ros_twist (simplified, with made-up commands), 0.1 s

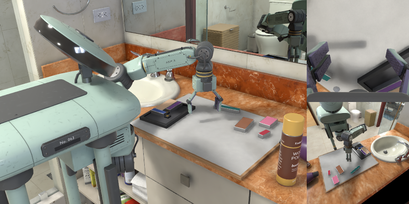R 654 -13 67, 0 0 -100, -86 50 0, 105. Base. Camera -269 -825 673, 57 71 -42, 76 -65 -6

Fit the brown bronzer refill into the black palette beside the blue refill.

twist: {linear: {x: 0.078, y: -0.148, z: -0.002}, angular: {x: 0.04, y: -0.01, z: 0.70}}
gripper: {position: 0.105}
cmd_vel: {linear: {x: 0.000, y: 0.000}, angular: {z: 0.00}}
